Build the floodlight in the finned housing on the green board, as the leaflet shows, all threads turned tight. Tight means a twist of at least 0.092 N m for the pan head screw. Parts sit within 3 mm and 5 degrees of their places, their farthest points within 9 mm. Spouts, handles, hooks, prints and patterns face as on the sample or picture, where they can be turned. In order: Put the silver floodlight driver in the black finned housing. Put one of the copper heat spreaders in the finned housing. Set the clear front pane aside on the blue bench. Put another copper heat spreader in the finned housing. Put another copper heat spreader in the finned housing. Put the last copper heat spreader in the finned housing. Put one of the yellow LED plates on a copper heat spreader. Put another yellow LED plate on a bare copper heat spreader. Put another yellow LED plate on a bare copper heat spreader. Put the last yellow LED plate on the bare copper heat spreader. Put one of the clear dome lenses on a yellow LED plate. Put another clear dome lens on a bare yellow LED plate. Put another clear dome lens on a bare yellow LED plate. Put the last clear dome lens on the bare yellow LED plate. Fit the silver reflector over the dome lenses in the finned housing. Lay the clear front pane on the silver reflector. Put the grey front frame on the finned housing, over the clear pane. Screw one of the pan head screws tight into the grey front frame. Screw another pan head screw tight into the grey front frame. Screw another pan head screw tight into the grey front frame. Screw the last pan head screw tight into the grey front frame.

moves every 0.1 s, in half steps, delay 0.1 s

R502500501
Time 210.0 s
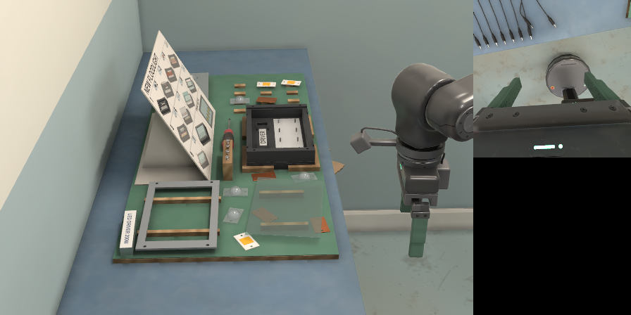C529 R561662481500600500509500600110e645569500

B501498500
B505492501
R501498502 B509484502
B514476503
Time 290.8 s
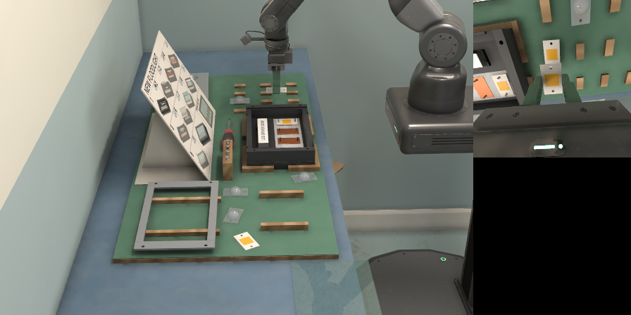C529 R519709724500600500504500600033e560571700

R518498373500496500500
R516498383500496500500
R514502404
R512508427498498500500
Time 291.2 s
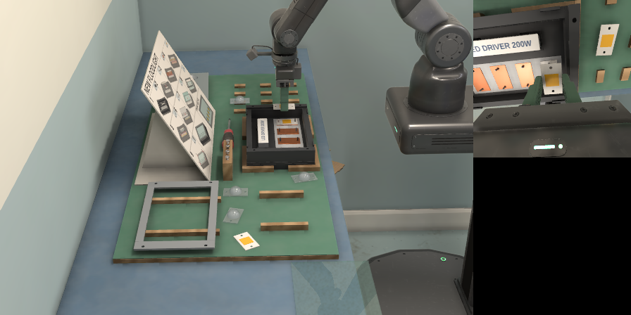C529 R523709697500600501501499600033e563568683

R506520452
R503530473
R502528487
R502520498
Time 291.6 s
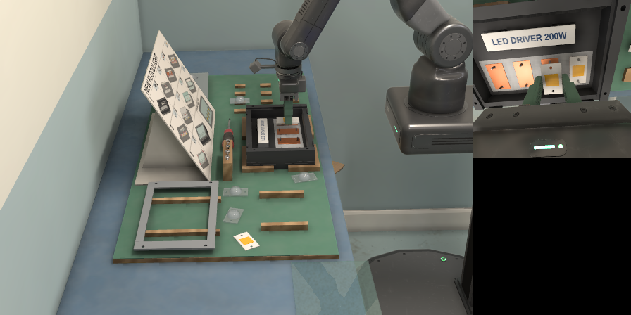C529 R524714685500600500500500600033e561571675

hold
hold
hold
hold
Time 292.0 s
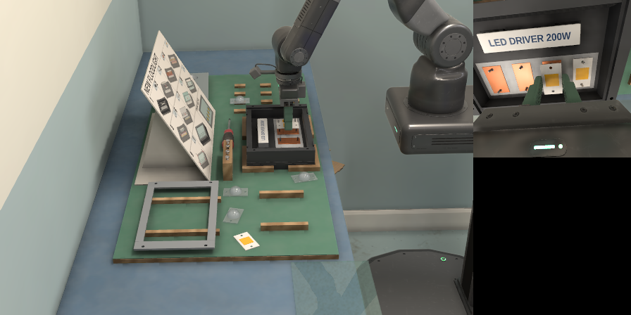C529 R524716685500600500500500600033e559572675

R502500502
hold
R502500502
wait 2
R502504502
R502510502500498500500
R500512502
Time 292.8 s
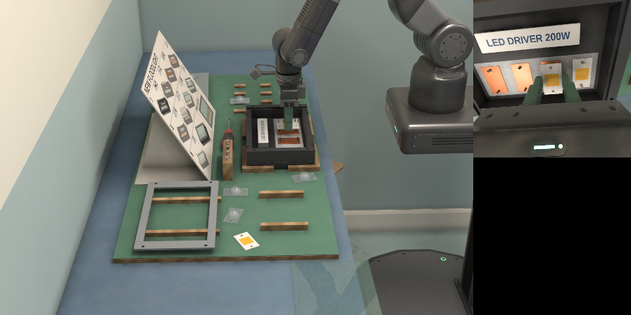C529 R524717685500600500500500600033e558573675

R500512500
R502512502
R502510502
hold
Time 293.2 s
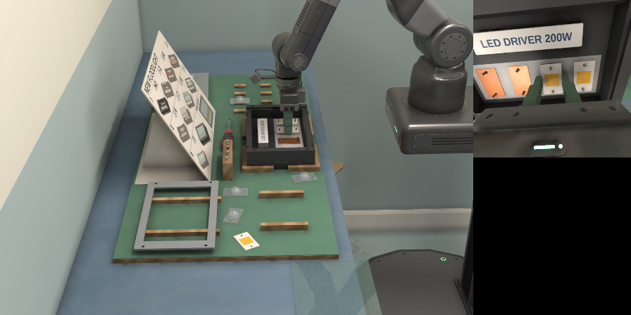C529 R524720685500600500499500600033e556575674

hold
R502498502
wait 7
R502498502500500500510
R502498502500500500507
hold
hold
hold
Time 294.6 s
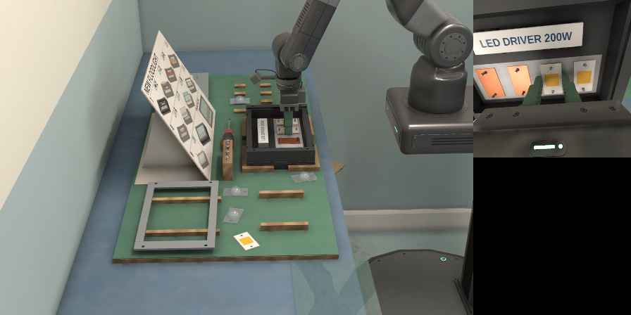C529 R524720685500600500500500600033e555575675

hold
R502500500
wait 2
R502496500
R502478500
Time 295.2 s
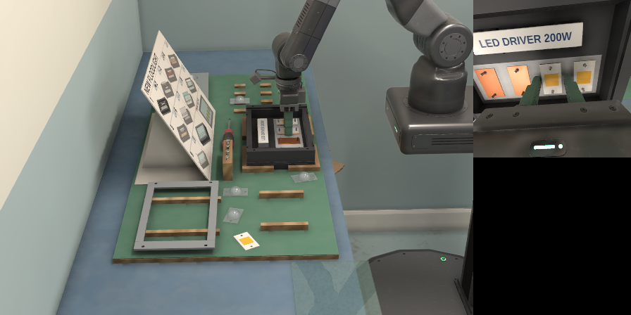C529 R524720685500600500499500600040e555575675

R500462500
R500458502
R499464506
R496478521
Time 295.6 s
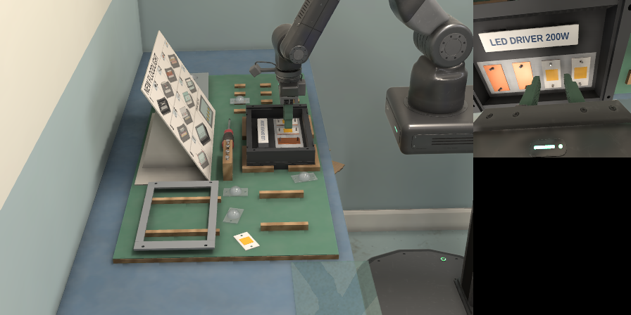C529 R524714685500600500499500600040e561571676

R491492540500502500505
R482500562500504500500
R476500583500504500500
R470500605500504500500
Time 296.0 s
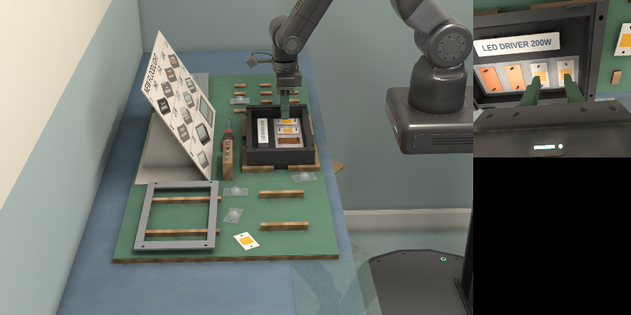C529 R522711693500600500501500600040e561570681

R466500616500506500500
R468498609500506500500
R474498594502504500500
R480504573
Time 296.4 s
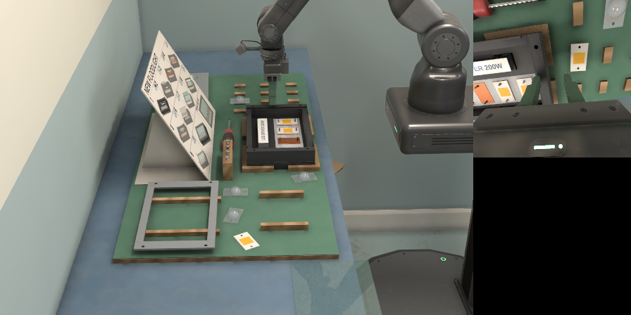C529 R514711717500600499505501600045e557573696

R486508549502502502500
R494512525
R498514511
R500510502
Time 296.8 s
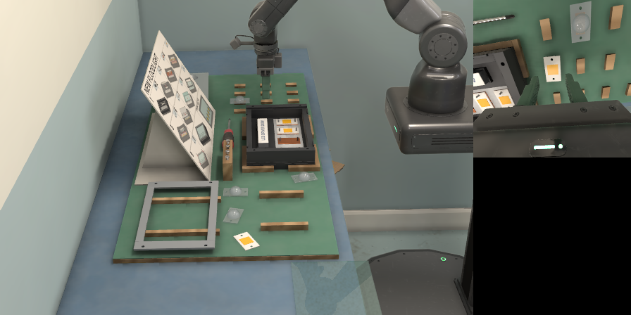C529 R511713729500600500506500600045e554577703

hold
hold
hold
hold
R502518498
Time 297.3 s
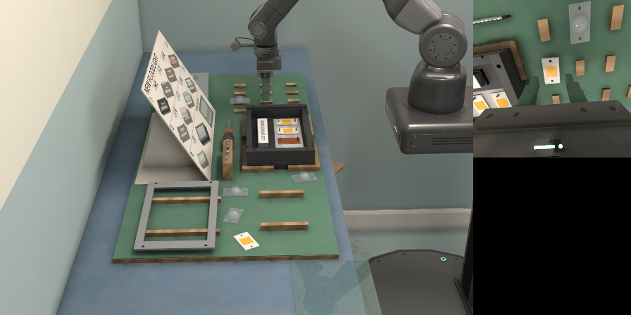C529 R511715729500600500506500600045e553578703

R502536498
R502542498
R502536498
R504524499
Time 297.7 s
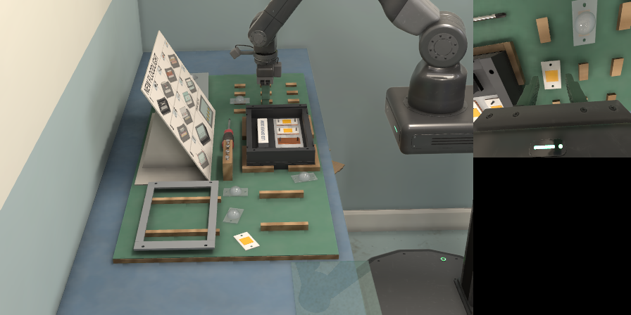C529 R511721729500600500506500600045e548582704

R502510500
R502502500
hold
R502500500500500500484
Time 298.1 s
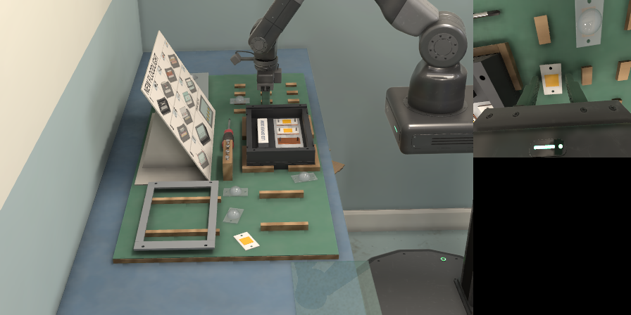C529 R511725729500600500506500600045e546584705

hold
hold
R502498498
hold
hold
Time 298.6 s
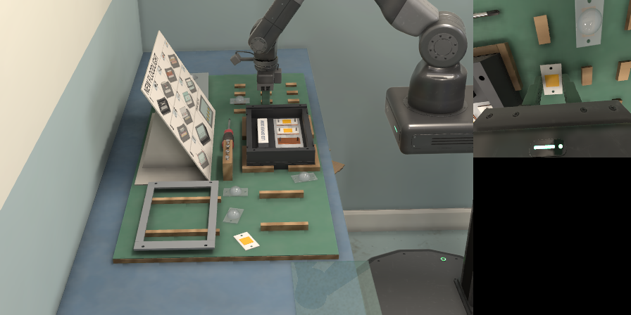C529 R511725729500600500506500600033e546584705

R502498500500500500495
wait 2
R502480500
R502458498
R505438491
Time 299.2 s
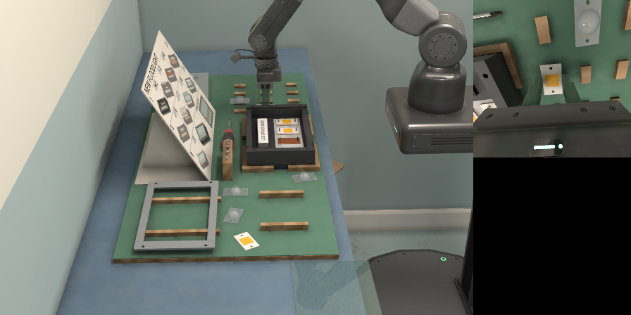C529 R511722729500600500506500600033e547583704

R507430481
R511448459
R516474438500498500500
R519492413
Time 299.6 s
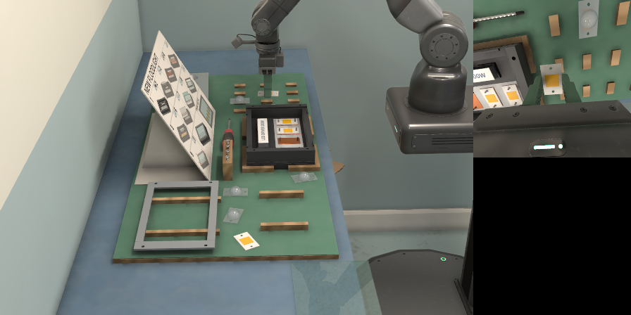C529 R512710723500600500506500600033e556574700

R524498394498496500500
R529500379498496500500
R532498372500496500500
R531498377500496500500
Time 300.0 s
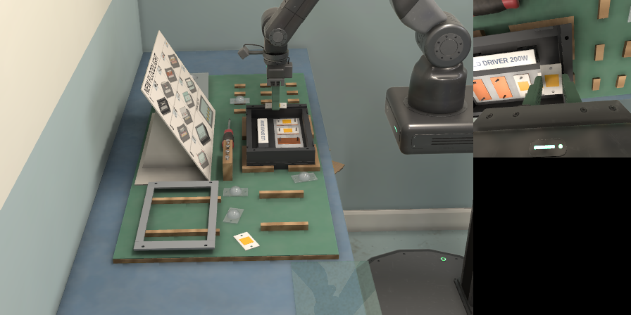C529 R518710699500600500503500600033e560570687

R527500388498496500500
R523502409498496498500
R518506430
R512520455498498500500
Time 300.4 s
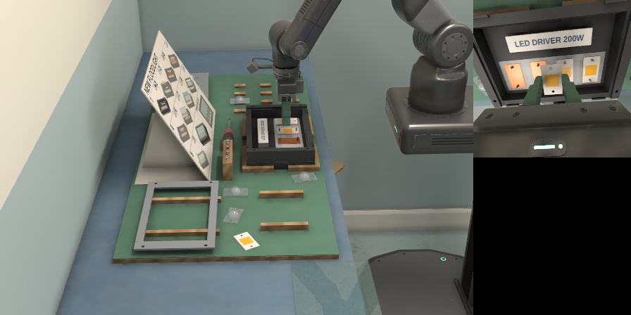C529 R523710676500600500500500600033e564569672

R508530476
R502526489
R502518498
R502510502
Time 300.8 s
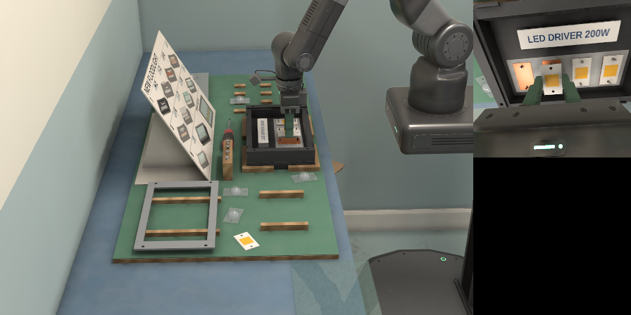C529 R524716671500600500500500600033e562572667

hold
hold
hold
R500504502
R500508502500500502500
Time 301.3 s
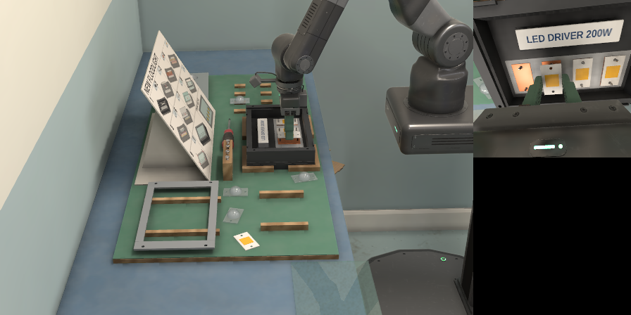C529 R524717671500600500500500600033e560573666

R502512500
R502512500
R500510502
R502510502
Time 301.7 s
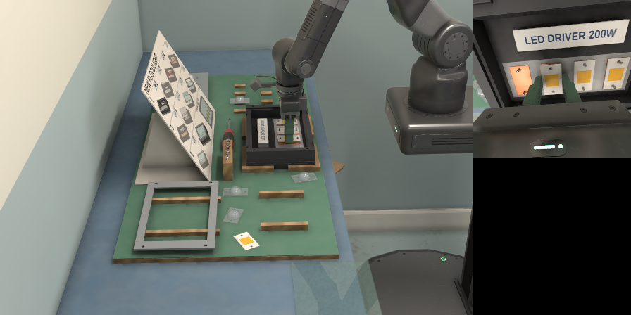C529 R524719671499600500500500600033e558575666

hold
hold
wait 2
R500502500500500500510
R500502500500500500507
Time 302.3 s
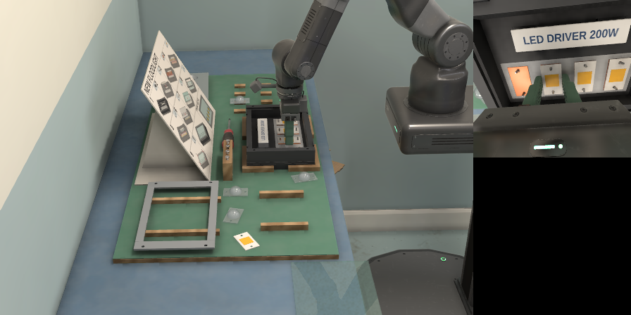C529 R524720671499600500500500600033e557575665

hold
hold
R502502502
hold
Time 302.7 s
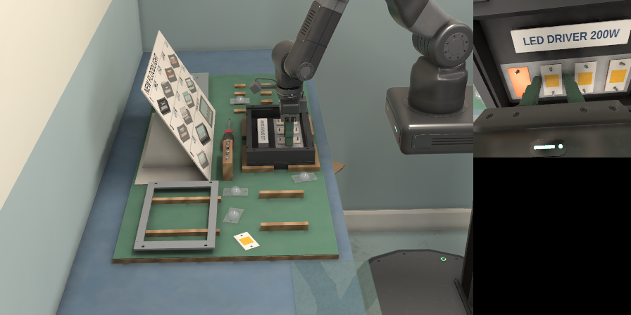C529 R524721671500600500500500600040e557576665

hold
hold
R502476500
R502456500
R502454500
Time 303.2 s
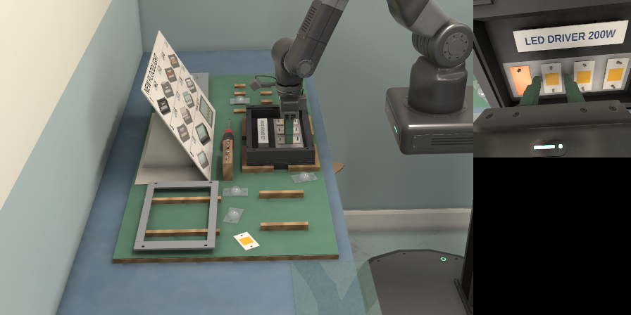C529 R524717671499600500500500600040e559574666

R499464494500502500500
R494480477500508500500
R490494457500512500500
R484500434500520500500
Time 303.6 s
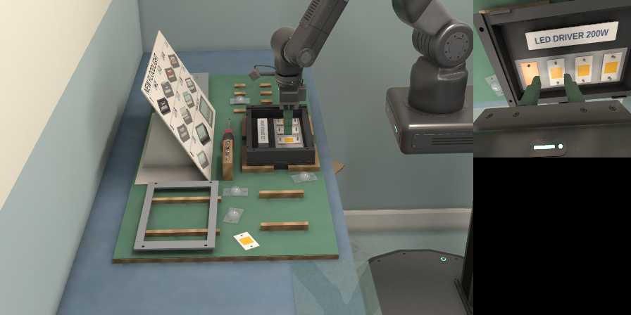C529 R523711667499600500504500600040e565570666

R479500414500528500505
R473498393500532500500
R468498378500536500500
R467500372498540500500
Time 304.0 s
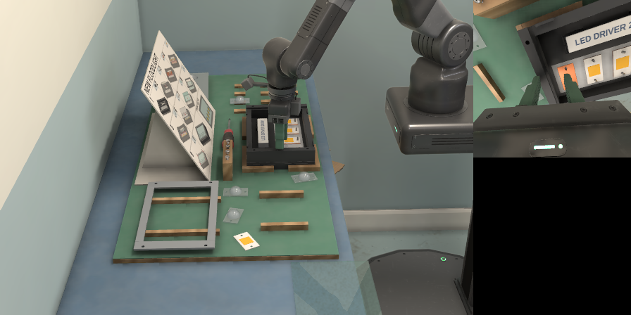C529 R517711646500600501525499597040e565573656

R467500372498540500500
R467498372498540500500
R467498372498540500500
R467498372498542500500
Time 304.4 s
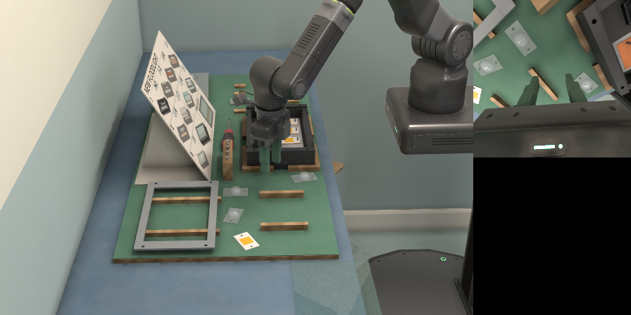C529 R510711617500600501554499584045e564580642

R465498372498542500500
R466498374498540500500
R468498378498538500500
R472498389498534500500
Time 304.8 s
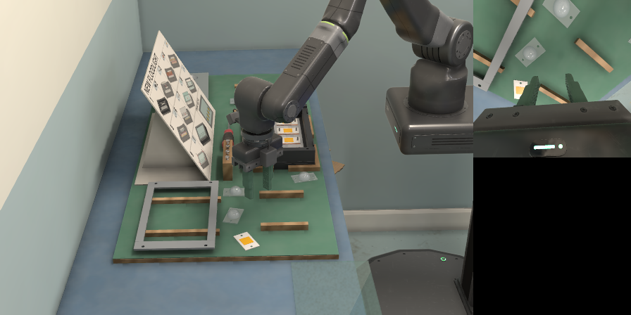C529 R502711589500600501577499564045e562592628

R475502407498530500500
R482512430498522502500
R487520451498516502500
R495520472498510500500
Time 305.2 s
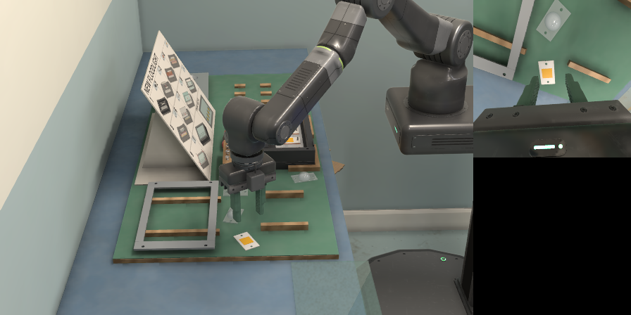C529 R497713569500600500588500547045e560605618

R498516490
R500508498
hold
hold
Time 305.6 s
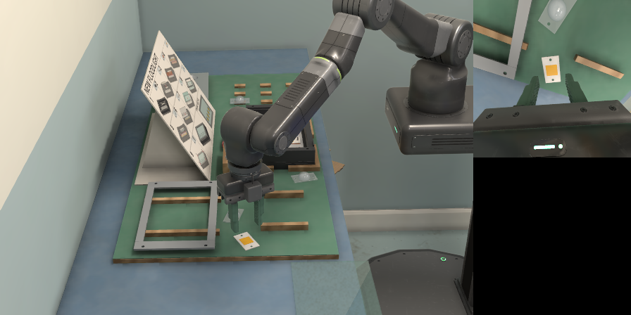C529 R496717566500600500590500544045e559610615

hold
hold
hold
R503496504
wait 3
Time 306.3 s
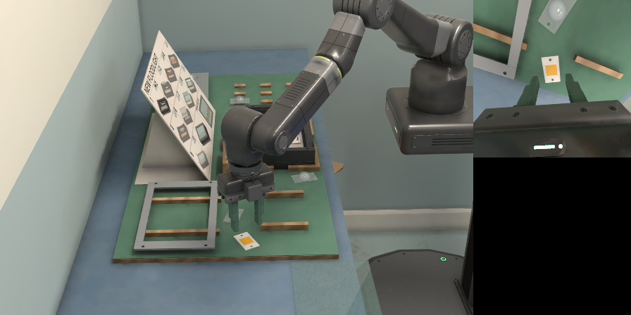C529 R496716567500600500590500544045e559610615

R499518504500498500500
R499538504
R498544502500498500500
R500536502
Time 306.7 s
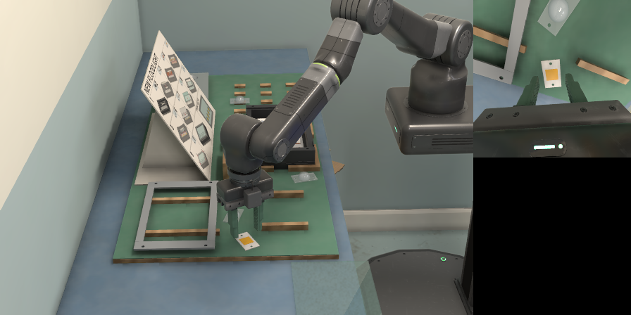C529 R495722567500600500589500545045e558612614

R502522502500498500500
R502510502
hold
R500500502500500500484
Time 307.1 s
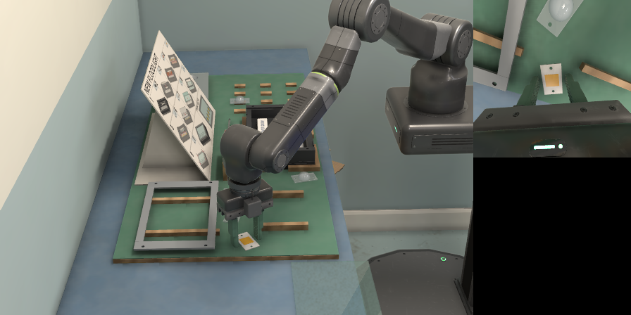C529 R495727567500600500589500546045e557616613

hold
hold
hold
hold
hold
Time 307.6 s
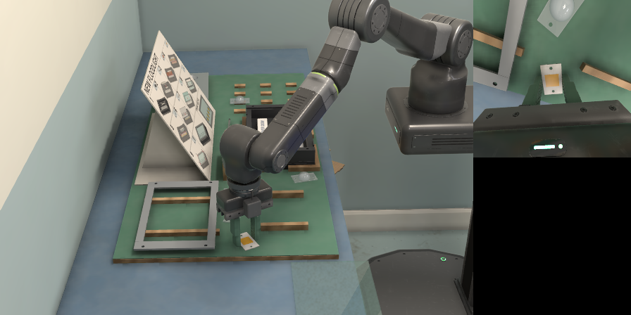C529 R495727567500600500589500546033e557616613

hold
R502500502500500500495
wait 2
R502482502
R503460504
R503434506
R506424511500498500500
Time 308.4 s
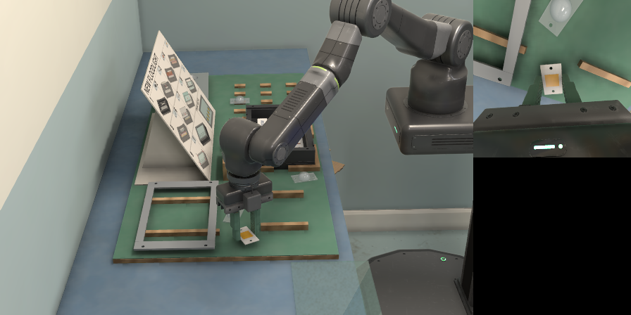C529 R495721567500600500589500546033e558614614

R511444527500492500500
R516474546500484500500
R522490569500476500500
R528494589500470500500
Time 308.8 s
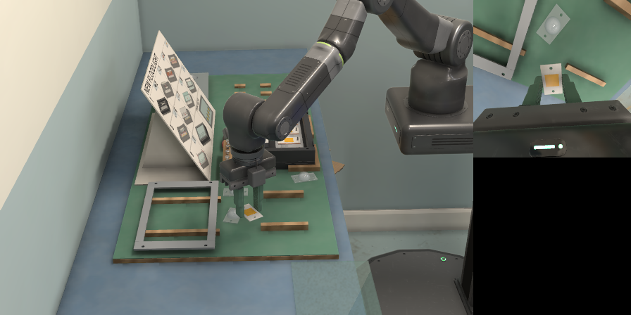C529 R498712574500600500584500554033e561603619

R536498609500462500500
R542498623502458500500
R543498630502456500500
R541498631500454500500
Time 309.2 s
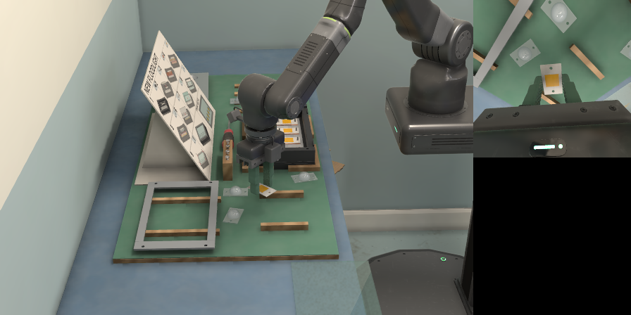C529 R506711599500600500565500576033e563589630

R541498631500454500500
R543498629502456500500
R543498629502456500500
R541498627500456500500
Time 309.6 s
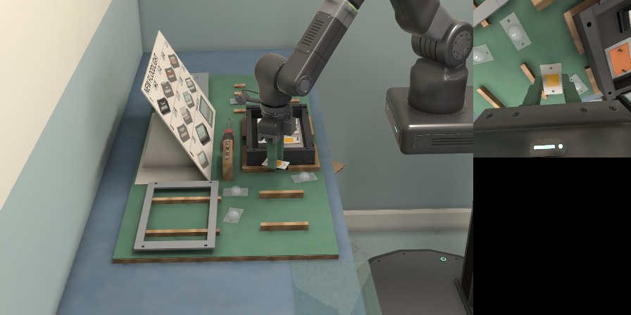C529 R515711628500600500535500594033e565578644

R539498615500460500500
R533500598502466500500
R525500575502474500500
R518500554502482500500
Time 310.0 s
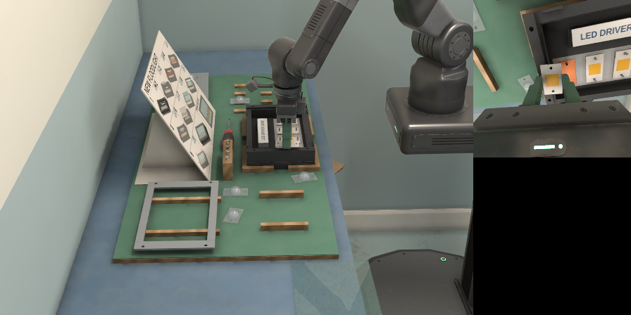C529 R522711651500600500507500600033e567572656

R509502531500488500500
R504508513
R503520506
R502526502
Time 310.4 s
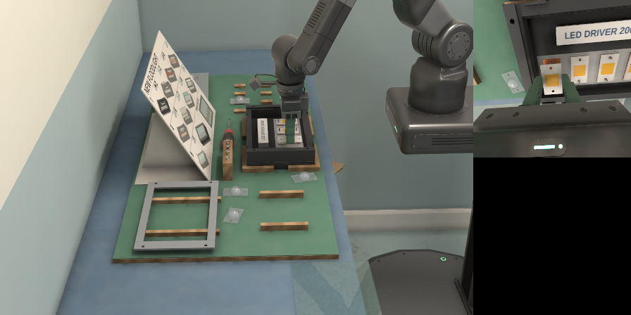C529 R524713657500600500500500600033e566571660

R502518500
hold
hold
hold
R500504502500500502500
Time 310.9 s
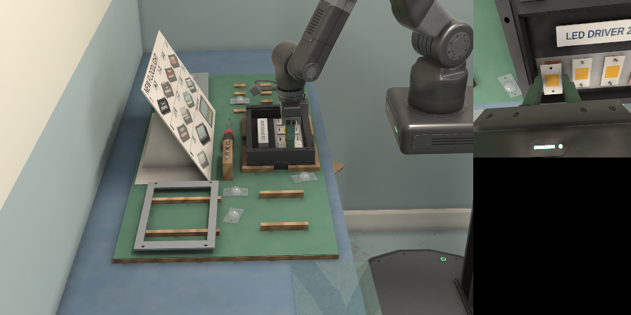C529 R524716657500600500500500600033e563573658

R500510502
R502512502
R502512502500500502500
R502512502
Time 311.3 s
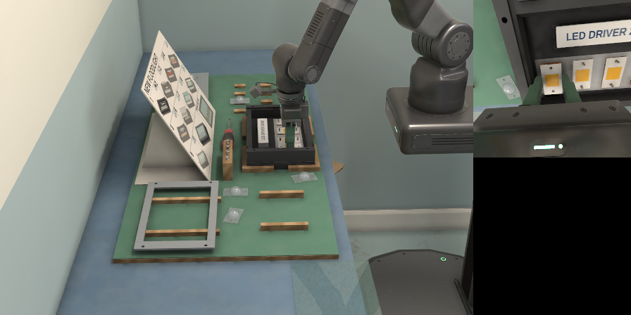C529 R524718657499600500500500600033e562575658

R502510502
hold
hold
hold
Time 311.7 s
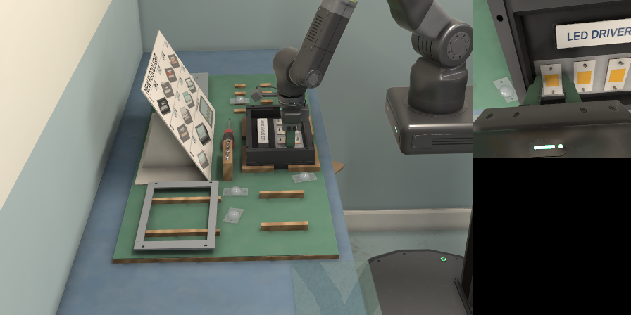C529 R524720657499600500500500600033e560576657

hold
R502500502500500500510
R502500502500500500507
hold
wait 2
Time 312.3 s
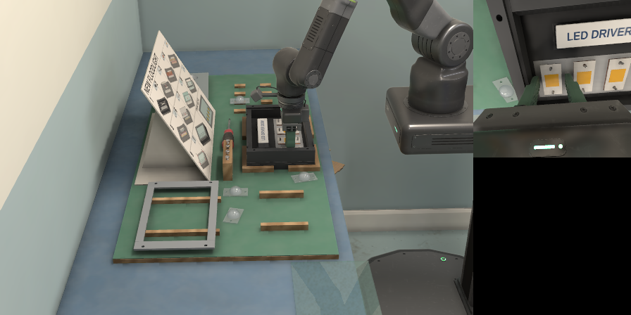C529 R524721657499600500500500600042e560576657

hold
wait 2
R502480500
R502462500
R502450502
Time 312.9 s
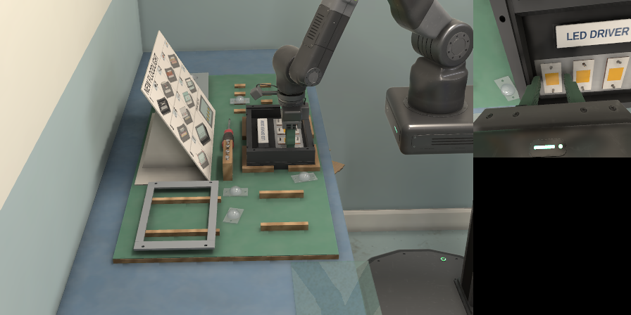C529 R524718657499600500500500600040e561575657

R502450500
R505466491500496500500
R508488478500494500505
R514498455500490498500
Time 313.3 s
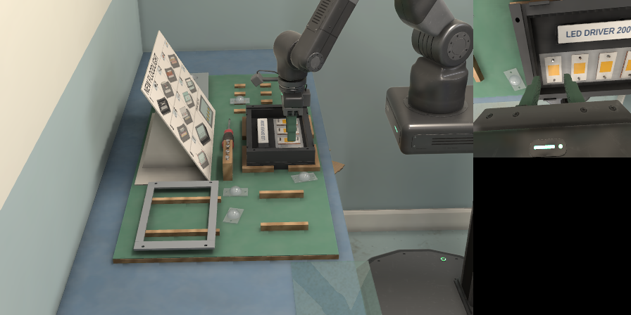C529 R525709656499600500498500600040e568569660

R521500435500484498500
R527498424500482500500
R527500422500482500500
R521508437500484500500
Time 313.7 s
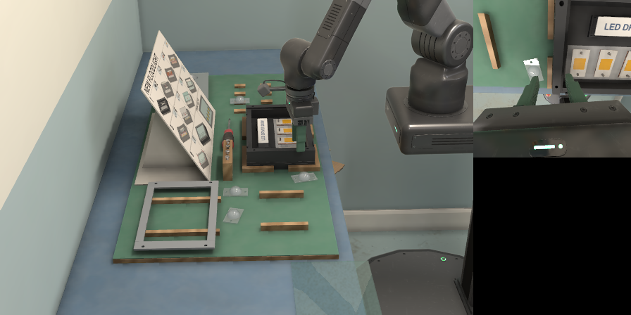C529 R529709641499600500486499599045e572569653

R515520457500488500500
R508530478
R505532493498498498500
R502520502
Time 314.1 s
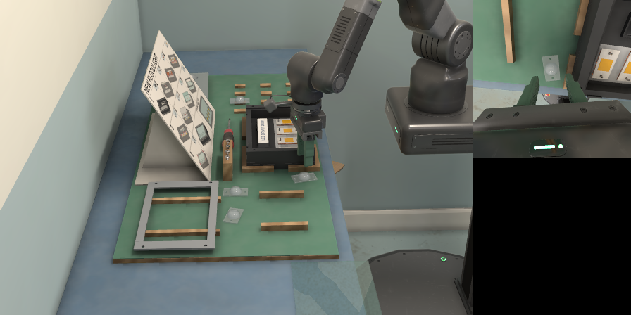C529 R532715632500600501479499598045e573573645

hold
hold
hold
R498518500500498500497
R496538499
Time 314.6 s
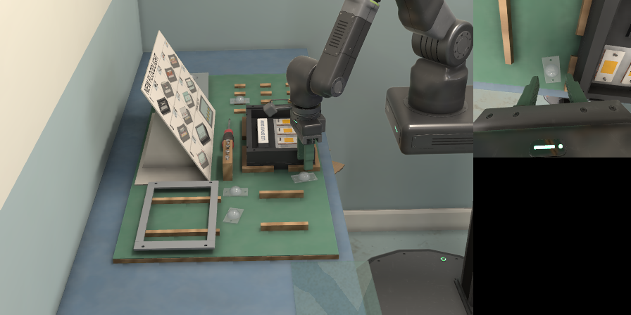C529 R532716632500600500479500598045e571574644

R496544499
R500536500
R502524502
R500512502
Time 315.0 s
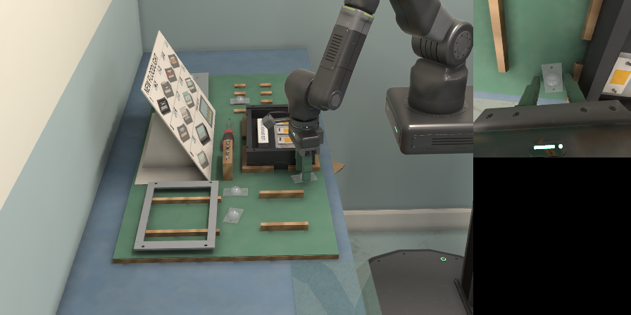C529 R531725632500600500478500598042e565581640

hold
hold
R502500502
R502500502500498500487
hold
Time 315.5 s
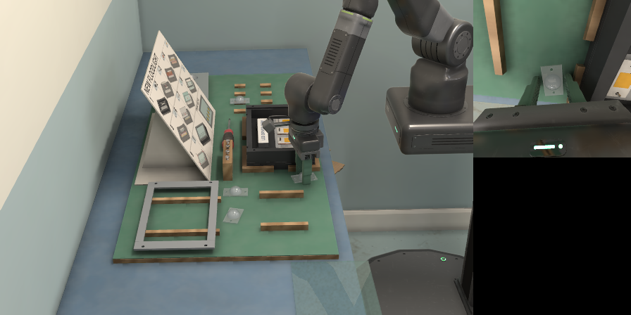C529 R531727632500600500478500598042e564582639

hold
hold
hold
hold
